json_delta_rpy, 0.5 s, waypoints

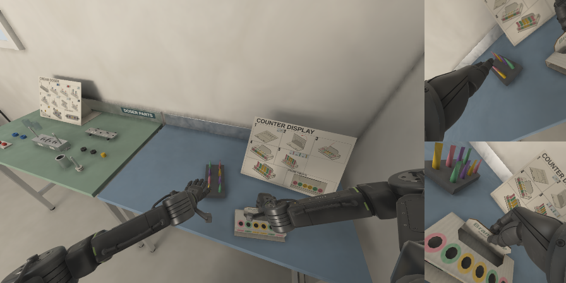R 415 -277 60, 6 -2 -100, 95 -32 7, 0, tips 13 32 105, 20 45 106, 5 45 106, -8 33 55, -18 33 50. L 463 -41 114, 8 -3 -100, -90 43 -9, 25, tips 46 -87 62, 23 -121 81, 4 -129 85, -15 -122 82, -33 -103 71. Base. Camera 136 -20 691, 74 -17 -65, -22 -98 0

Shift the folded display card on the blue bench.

{"right": {"position": {"x": 21.5, "y": -8.2, "z": 22.4}, "rotation": {"roll": 0.1, "pitch": 0.1, "yaw": 5.1}, "thumb": {"thumb_x": 2.0, "thumb_y": 22.1, "thumb_z": -10.2}, "index": {"index_x": -3.2, "index_y": -10.3, "index_z": -5.1}, "middle": {"middle_x": -1.0, "middle_y": -9.2, "middle_z": -6.2}, "ring": {"ring_x": 0.0, "ring_y": 0.0, "ring_z": -3.3}, "little": {"little_x": 1.0, "little_y": 0.6, "little_z": -3.4}}, "left": {"position": {"x": 0.1, "y": 0.0, "z": -0.1}, "thumb": {"thumb_x": 0.1, "thumb_y": 0.1, "thumb_z": 0.0}, "index": {"index_x": 0.0, "index_y": -0.1, "index_z": -0.1}, "middle": {"middle_x": 0.1, "middle_y": 0.0, "middle_z": -0.2}, "ring": {"ring_x": 0.1, "ring_y": 0.0, "ring_z": 0.0}, "little": {"little_x": -0.1, "little_y": -0.3, "little_z": -0.3}}, "base": {"forward": 0.0, "left": 0.2, "turn_left": 0.0}}
